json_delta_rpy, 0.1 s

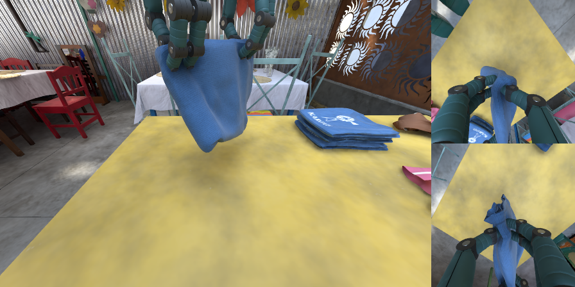R 519 -48 1049, 2 2 -100, -73 -68 -3, 3, tips 0 -7 145, 12 11 147, -12 15 145. L 420 56 1044, 1 0 -100, 74 67 1, 1, tips 0 0 143, 12 -18 146, -12 -19 145. Base. Head 0 35. Camera 196 0 1058, 82 0 -57, 0 -100 0

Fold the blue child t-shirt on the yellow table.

{"right": {"position": {"x": -1.4, "y": -2.3, "z": 5.0}, "rotation": {"roll": 0.3, "pitch": -0.5, "yaw": -2.8}, "grip": 0.00}, "left": {"position": {"x": 4.0, "y": 2.0, "z": 4.7}, "rotation": {"roll": -0.1, "pitch": -0.5, "yaw": -2.5}, "grip": 0.00}}
